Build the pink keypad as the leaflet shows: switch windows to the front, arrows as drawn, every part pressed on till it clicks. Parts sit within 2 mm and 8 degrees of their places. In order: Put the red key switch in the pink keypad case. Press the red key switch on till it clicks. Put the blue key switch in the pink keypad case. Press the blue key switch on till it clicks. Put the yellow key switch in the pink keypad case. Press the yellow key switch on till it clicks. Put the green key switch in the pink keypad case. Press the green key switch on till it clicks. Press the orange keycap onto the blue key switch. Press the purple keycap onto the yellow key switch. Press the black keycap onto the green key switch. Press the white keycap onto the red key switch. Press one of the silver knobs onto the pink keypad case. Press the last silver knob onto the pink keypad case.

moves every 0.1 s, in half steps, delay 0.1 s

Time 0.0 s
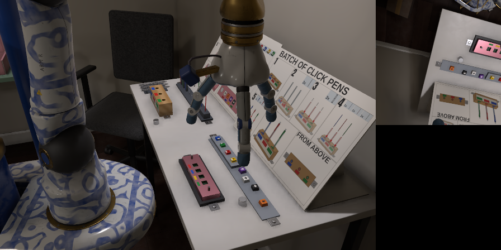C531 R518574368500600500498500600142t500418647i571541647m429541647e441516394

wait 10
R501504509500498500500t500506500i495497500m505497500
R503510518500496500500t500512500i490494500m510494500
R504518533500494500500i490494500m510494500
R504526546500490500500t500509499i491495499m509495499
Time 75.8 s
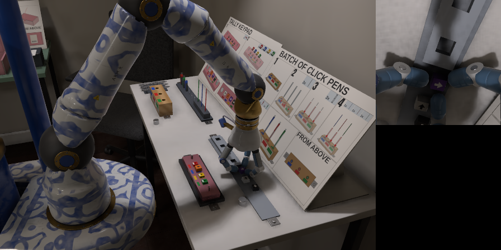C531 R536648432500600500599500511025t500480633i518510633m482510632e479531410

hold
hold
Rt500505500i496497500m504498501
hold
Rt500505500i495497500m504498500
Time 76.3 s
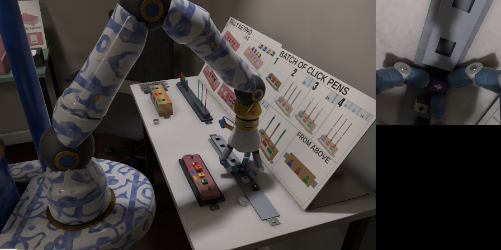C531 R536649432500600500599500511021t500482633i516509633m484509633e480531410

Rt500504500i495497500m505497500
Rt500499499i499500499m501499499
Rt500501498i497498497m504498497
Rt500503497i494497495m507496495
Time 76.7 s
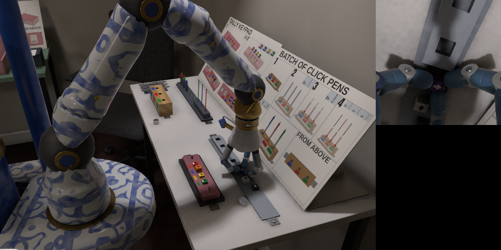C531 R536649432500600500599500511016t500484632i514508633m486508633e480531410

Rt500505497
hold
hold
R500492500
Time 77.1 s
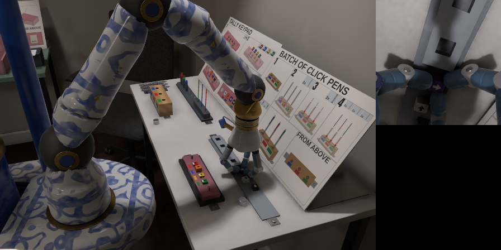C531 R536649432500600500599500511016t500484632i514508633m486508633e480531410

R500480500
R491466497500488500500
R475454492500466500500
R461458485500440500500
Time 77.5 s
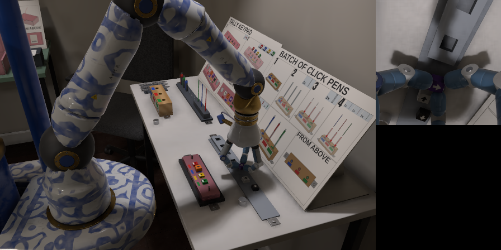C531 R534644431500600500598500518016t500484632i514508633m486508633e477529409

R446472480500418500500
R438488477499408502500
R434496476499402502500
R436500477499402502500
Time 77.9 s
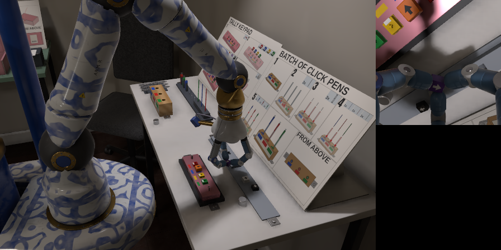C531 R521638426501600500564500577016t500484632i514508633m486508633e464522402

R436500477499404502500
R440500478499412502500
R451500482499426502500
R468506489499452502500
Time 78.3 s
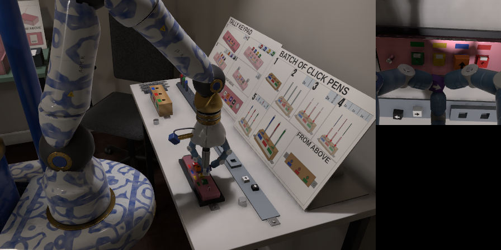C531 R510638422501600500511500599016t500484632i514508633m486508633e456519399

R487510496499478502500
R498512499
R502508501
R500504500500502500500t500504498i494496496m507496495
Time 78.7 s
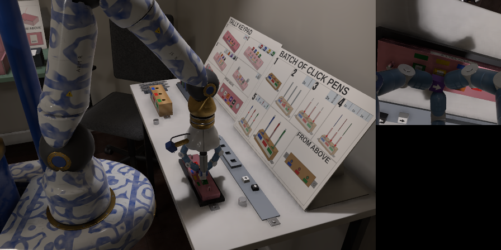C531 R507641421500600500495500600016t500484632i514508633m486508633e455519399

hold
hold
hold
R499502502500496500500
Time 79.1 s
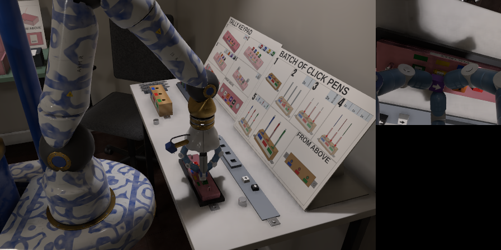C531 R507641421500600500496500600016t500484633i514507633m486508633e455519399

R499504502500492500500
R499506502
R499506502
R500506500
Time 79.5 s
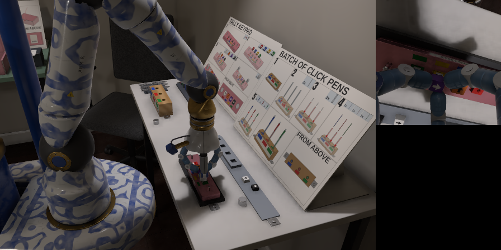C531 R507642422500600500492500600016t500484633i514507633m486508633e456519399

R500506500
hold
hold
R500506500
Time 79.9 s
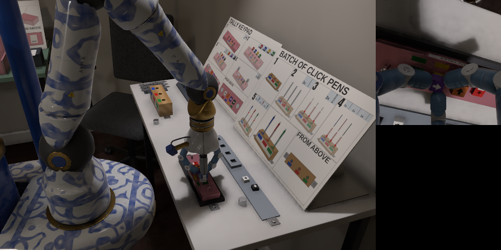C531 R507642422500600500492500600016t500484633i514507633m486508633e457519399

R500508500
R500510500
R500512500
hold
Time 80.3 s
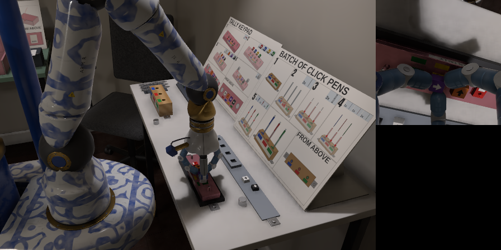C531 R507643422500600500492500600016t500484632i515507632m487508632e457519399

Rm505496497
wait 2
R500506500t500502499i496498498m503498499
R500502500t500500501i499500500m501500500
R500500500t500499500i501500500m499501500
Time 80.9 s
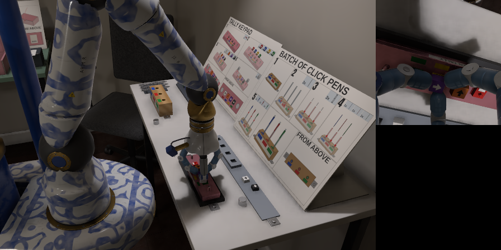C531 R507643422500600500492500600016t500483632i515507632m486508632e458519399

R500498500t500498500i502501500m498501500
R500496500t500497500i503502500m497502500
R500494500
R500484500t500498500
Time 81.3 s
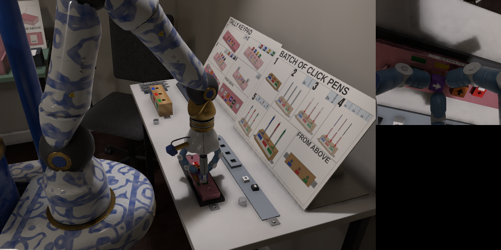C531 R507642422500600500493500600021t500481632i517508632m484509632e457519399

R503476499500498500500i501501500m499501500
R525482494500492500500
R552494490500486500500i500501500m499501500
R579500484500480500500m499500501
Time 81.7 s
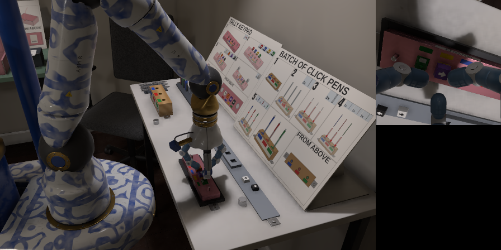C531 R512639421500600500487500599024t500480632i518510632m483510632e458519398

R595500479500474500500m499500501
R604500478500472500500
R602502479501474498500
R586516482501478498500
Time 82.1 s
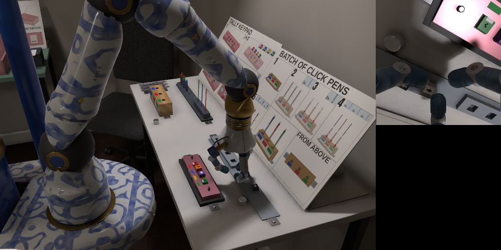C531 R530639417499600500470500595025t500480632i518510632m482510633e469524396

R566530484501482498500
R539530492499490497500
R513520498
hold
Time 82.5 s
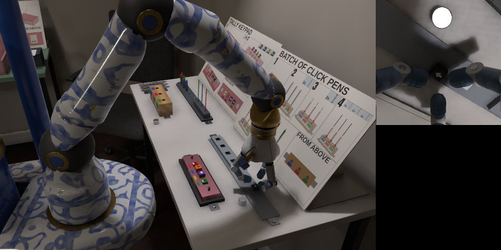C531 R542645414499600500460500592025t500480632i518510632m482510633e482531394

hold
hold
R496504499500496500500
R495510496500494500500
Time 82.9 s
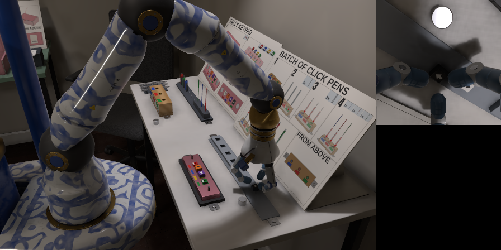C531 R542645414500600500460500592025t500480632i518510632m482510633e482531394

R497514495
R501514498
R500512500
R500510500
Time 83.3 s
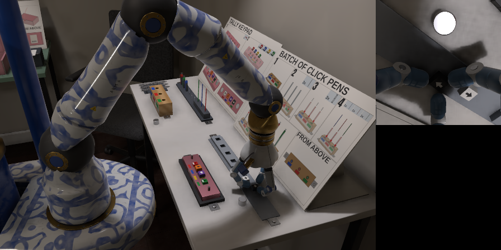C531 R542648414500600500458500591025t500480632i518510632m482510633e483532393

hold
hold
hold
Rt500505500i496498500m505498500
hold
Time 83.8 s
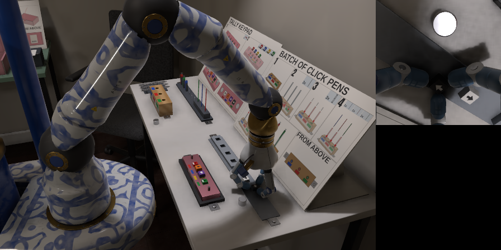C531 R542649414500600500458500591024t500480632i517510632m483510633e484532393

Rm505498500
Rt500504500i496498500m505497499
Rt500499500i499500500m501499499
Rt500501498i497498497m503498497
Rt500503497i494496495m506496495
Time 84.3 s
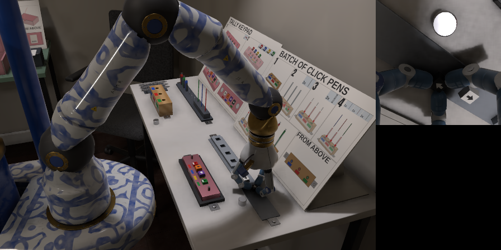C531 R542649414500600500458500591016t500484633i515508633m486508633e484532393

Rt500504497
hold
hold
R500492500
R500480500
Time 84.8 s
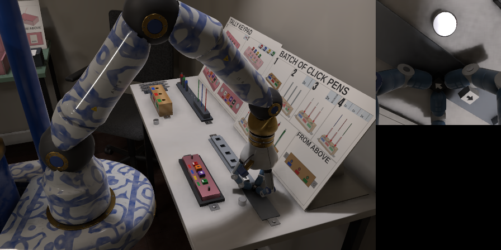C531 R542649414500600500458500591016t500484632i515508632m486508632e483532393

R487466500500498500500
R466456501500496500500
R440456503500494500500
R417470504500490500500
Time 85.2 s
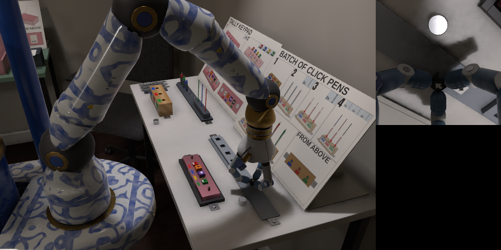C531 R537641414501600500456500590016t500484632i515508632m486508632e474526393

R404486504501488503500
R402496503501488503500
R412500505499490502500
R427504503499492502500
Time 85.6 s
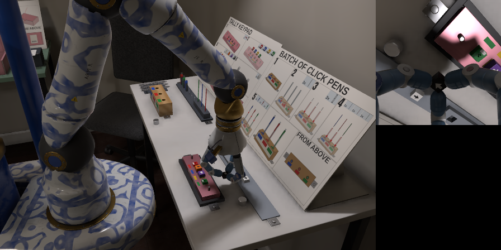C531 R519638415501600500450500587016t500484632i514508632m486508632e462521394

R453508501
R479512501501498503500
R496512501
R500508500
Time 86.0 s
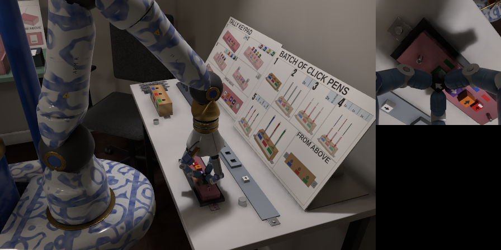C531 R509640415500600500447500585016t500484632i515508632m486508632e455519396

R500504500
R500502500
hold
hold
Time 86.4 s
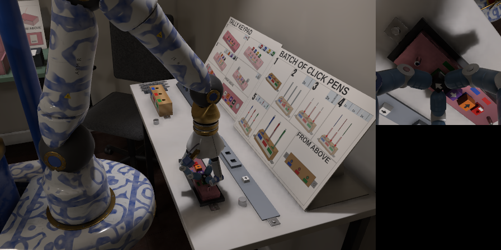C531 R509641415500600500447500585016t500484632i515508632m486508632e456519396

R500502500500498500500
R501504503
R501506503
R502506501
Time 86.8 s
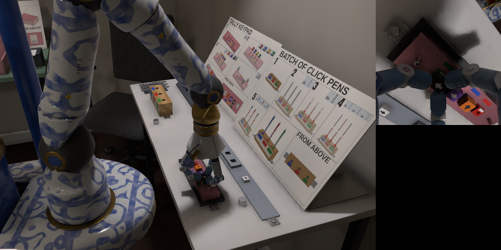C531 R509642416500600500446500584016t500484632i515508632m486508632e457519396

R500506500
R500504500
hold
R500502500
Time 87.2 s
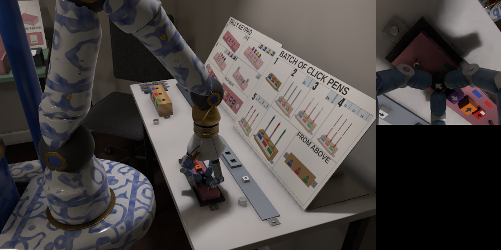C531 R509643416500600500446500584016t500484632i514508632m486508632e458519395

hold
hold
R500504500
R500508500
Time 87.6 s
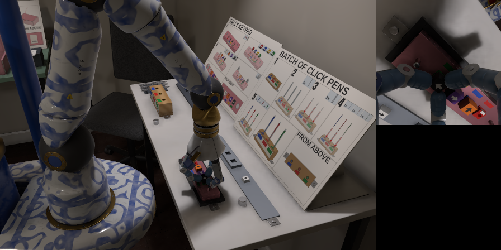C531 R509643416500600500446500584016t500484632i515508632m486508632e458519395

R500510500
R500512500
Ri494496497m505497497
R500510500
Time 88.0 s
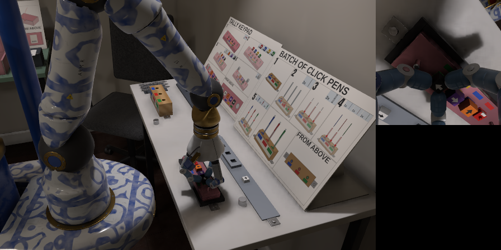C531 R509643416500600500446500584017t500483631i515508631m486508632e459520395

hold
hold
R500504500t500502499i497498498m503498499
R500500500t500500501i499500500m500499500
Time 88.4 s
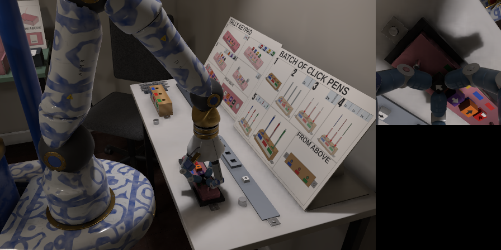C531 R509643416500600500446500584017t500484631i515508631m486508631e459520395

R500500500t500499500i501501500m499500500
R500498500t500498500m498501500
R500496500t500498500i502501500
R500492500
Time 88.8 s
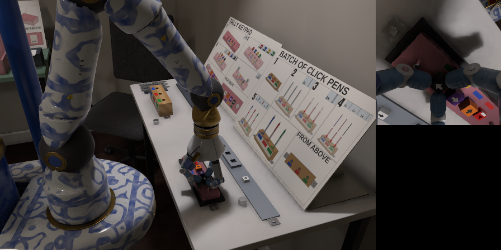C531 R509643416500600500446500584019t500482631i516508632m485508632e458520395

R500484500t500498500i501501500m498501500
R508476503t500498501i501501501m498501501
R554480514m498501501
R604494524i501501501
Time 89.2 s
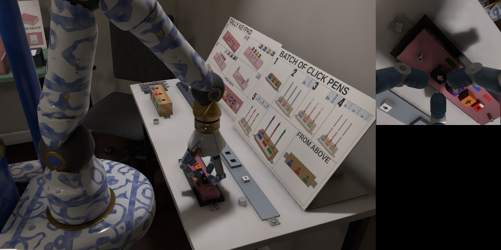C531 R511639416500600500446500584023t500480632i517509632m483509632e456519396

R631516531
R623530530
R578530519
R529522507
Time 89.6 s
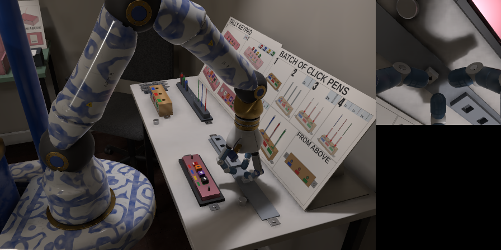C531 R537644422498600500446499584024t500480632i518510633m483510632e480529395

R502510501
hold
R500500500
hold
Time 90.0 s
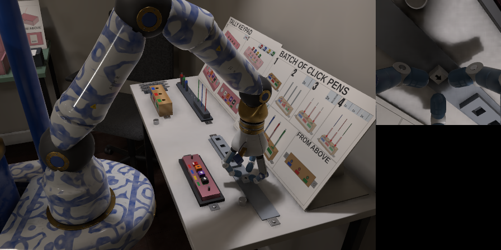C531 R537645422500600500446500584024t500480632i518510633m483510632e480530395

R500502500
R499510497
R499518497500502500500
R499518497
R498514499
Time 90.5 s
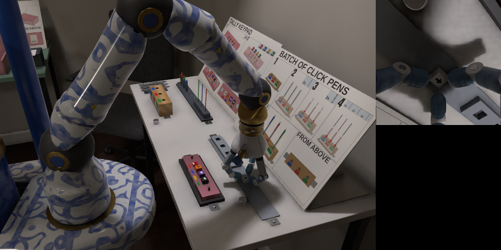C531 R537647422500600500446500584024t500480632i518510633m483510632e481531395

R500506500
hold
hold
hold
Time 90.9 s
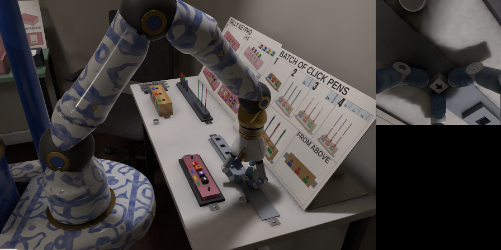C531 R537649422500600500447500585024t500480632i518510633m483510632e482531396

Rt500505500i496498500m504498500
hold
Rt500505500i495498500m504498500
Rt500504500i495498500m504498500
Rt500499500i499500500m501500500
Rt500501498i497498497m503498497
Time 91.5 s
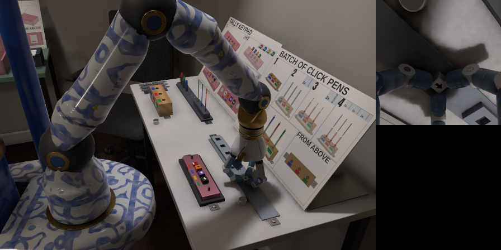C531 R537649422500600500447500585016t500484633i514508633m486508633e482531396

Rt500503497i494496495m506497495
Rm506496495
Rt500503498i496498497m504498497
Rm504498498
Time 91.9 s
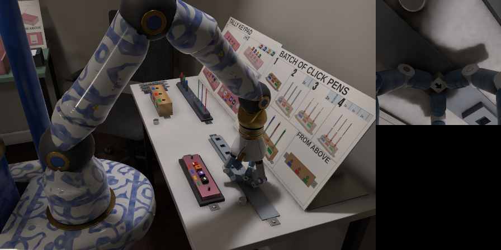C531 R537649422500600500447500585016t500484632i514508633m486508632e482531396

R500494500
R500482500
R489466503500512500500
R472452510500536500500
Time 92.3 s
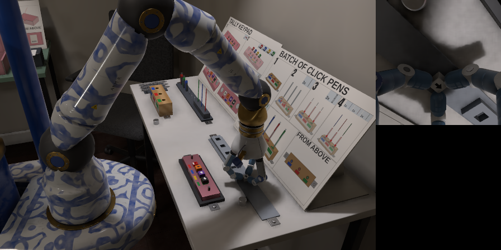C531 R536645422500600500450500586016t500484632i514508632m486508632e479529396

R453456516500562500500
R436470523500586500500i495497497m505497497
R428486527499596502500t500504498i494496496m506497496
R426494526499600502500
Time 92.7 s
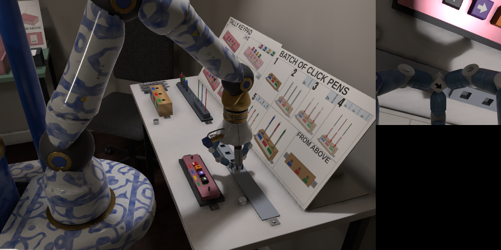C531 R525639426501600500495500600016t500484632i514508632m486508632e470524399

R424498526499602502500
R422500527502604501500
R431502526502594501500
R445502520501576503500
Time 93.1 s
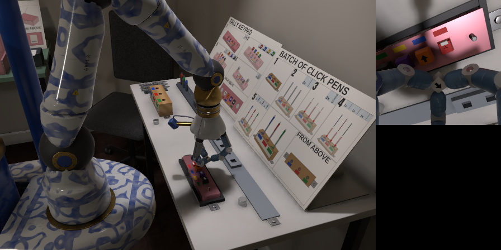C531 R509638432501600500565499576016t500484632i514508632m486508632e458520403

R465506511499550502500
R484512505499522502500
R495512503
R500508500
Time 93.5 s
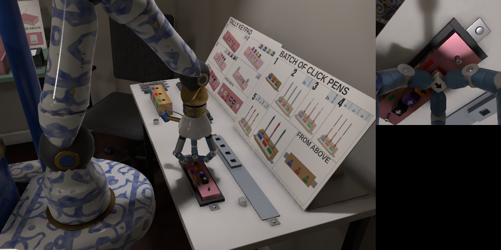C531 R503640434500600500584500553016t500484632i514508632m486508632e454519404

R500504500
hold
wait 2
R501502498
R503506497500498500500
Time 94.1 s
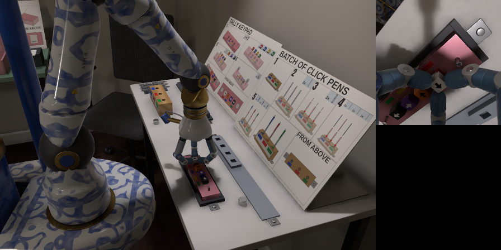C531 R503641434500600500584500554016t500484632i514508632m486508632e455519404

R503506499
R500506500
R500506500
R500506500
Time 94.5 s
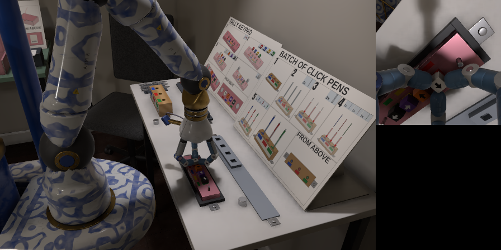C531 R503642434500600500584500555016t500484632i514508632m486508632e456519404

hold
Ri494496496m505496497
hold
hold
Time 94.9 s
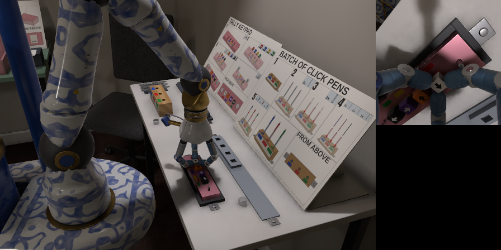C531 R503643434500600500584500555016t500484632i514508632m486508632e457519405

R500504500
R500508500
R500512500
R501512498
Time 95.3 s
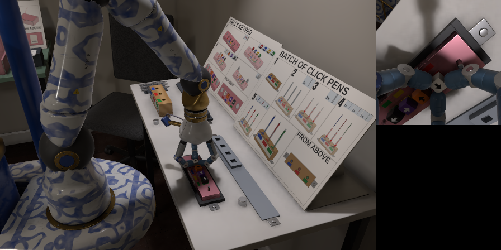C531 R503643434500600500584500555016t500484632i514508632m486508632e457520405

hold
hold
R500506500t500502499i497498499m503498499
R500502500t500500501i499500500m501500500
R500500500t500499500i501501500m499500500
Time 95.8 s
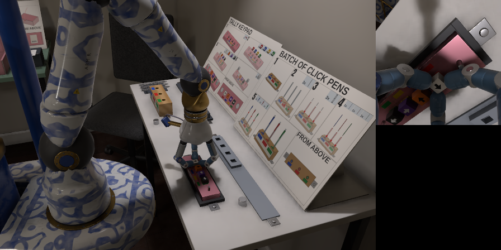C531 R503643434500600500584500555016t500483632i514508632m486507632e457520405

Rt500498500i502501500m498501500
R500498500t500497500i503502500m497502500
R500492500t500497500
R500482500m498501500
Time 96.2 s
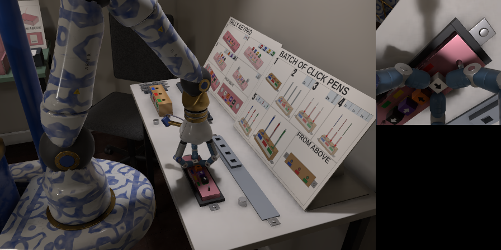C531 R503642434500600500584500555022t500480632i517509632m484509632e456519405

R497474503i501501500m498501500
R488482523500496500500
R475494549500492500500t500499501i501501501m499501501
R462500576500490500500
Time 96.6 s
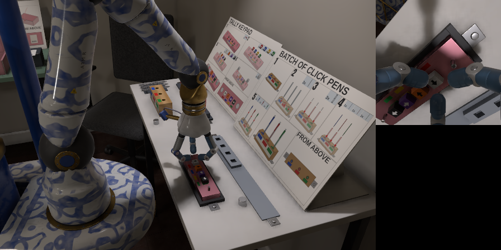C531 R501639437500600500583500556025t500479632i517510632m482510632e454519404

R452498594500488500500
R450500601500486500500
R449500603502484501500
R449500603502484501500
